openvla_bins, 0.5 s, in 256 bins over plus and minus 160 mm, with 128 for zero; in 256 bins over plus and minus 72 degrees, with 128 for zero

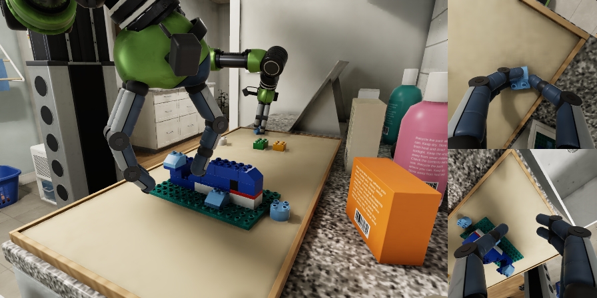R -56 21 287, 0 95 30, -88 14 -46, 43, tips 0 -31 145, 12 29 147, -12 30 146. L 127 -80 964, -18 96 23, 9 -22 97, 15, tips 0 17 143, 12 -7 142, -12 -24 147. Base. Camera 251, 0 -95 -30

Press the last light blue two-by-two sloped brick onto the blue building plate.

128 128 128 128 128 128 88 128 128 128 128 128 128 128 128 128 115 106 92 126 147 131 2 128 133 132 128 125 129 128 121 132 128 128 128
